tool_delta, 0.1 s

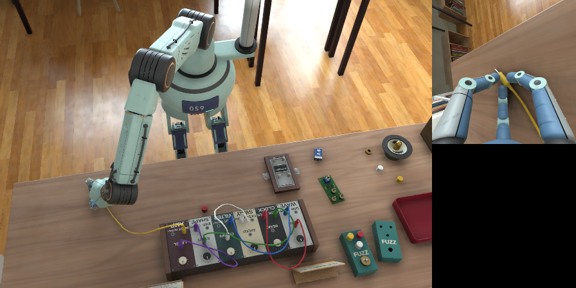R -388 1183 672, -53 74 41, 59 67 -45, 16, tips 0 -17 147, 14 5 146, -15 6 146. Base. Camera 1199, 1 80 60, 100 -1 0

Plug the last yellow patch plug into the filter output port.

R500504506500500500493t500505500i496500501m504501501 B500500500
